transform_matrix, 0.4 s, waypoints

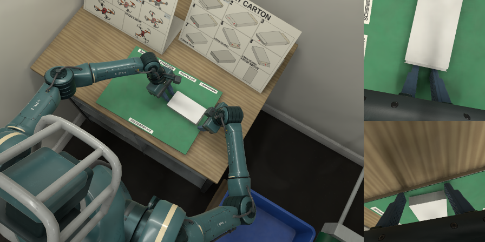R 498 -179 34, 7 38 -92, -98 19 0, 73. L 531 -3 29, -7 -36 -93, -98 18 0, 22. Base. Camera 106 -243 1242, 27 12 -95, 41 -91 1
right matrix: -0.173 -0.982 0.071 0.498 -0.906 0.187 0.379 -0.179 -0.385 0.001 -0.923 0.034; gripper: 0.073
left matrix: -0.169 -0.983 -0.072 0.531 -0.915 0.183 -0.360 -0.003 0.367 0.005 -0.930 0.029; gripper: 0.022
base: 0.000 0.000 0.000

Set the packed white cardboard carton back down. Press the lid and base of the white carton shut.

right matrix: -0.173 -0.982 0.070 0.499 -0.907 0.187 0.379 -0.174 -0.385 0.002 -0.923 0.033; gripper: 0.053
left matrix: -0.185 -0.982 -0.038 0.530 -0.966 0.189 -0.178 -0.006 0.182 0.003 -0.983 0.027
